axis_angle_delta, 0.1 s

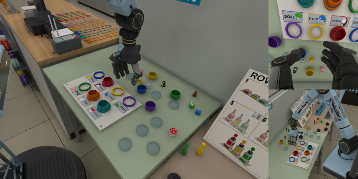R 646 13 84, -1 3 -100, -27 96 3, 61, tips 0 -43 176, 30 40 178, 0 41 178, -30 41 178. Base. Camera 381 -567 548, 35 67 -65, 90 -44 2

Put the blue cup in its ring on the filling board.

position: 3.2 -2.9 -0.6; rotation: 0.00 0.00 1.00 5.0; gripper: 6.1; thumb: 0.0 0.0 0.0; index: 0.0 0.0 0.0; middle: 0.0 -0.1 0.0; ring: 0.0 0.0 0.1
base: 0.0 0.0 0.0
